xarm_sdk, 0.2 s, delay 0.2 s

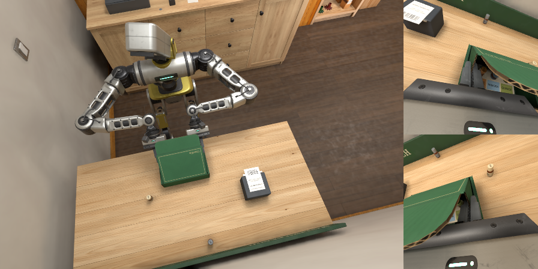R 483 -126 124, 79 -2 -62, -6 -100 -5, 3. L 487 93 124, 84 0 -54, 4 -100 5, 3. Base. Camera 873 43 1132, -43 6 -90, 23 97 -4
right.set_servo_cartesian([483.1, -126.2, 124.0, -175.3, -51.7, -7.3])
right.set_gripper_position(21)
left.set_servo_cartesian([486.9, 92.8, 123.6, 174.9, -56.9, 6.3])
left.set_gripper_position(21)
base.move(0.0, 0.0, 0.0)

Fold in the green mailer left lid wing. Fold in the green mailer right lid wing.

right.set_servo_cartesian([471.0, -117.8, 99.3, -171.4, -62.3, -10.3])
right.set_gripper_position(25)
left.set_servo_cartesian([478.9, 92.7, 101.0, 171.1, -68.0, 9.8])
left.set_gripper_position(25)
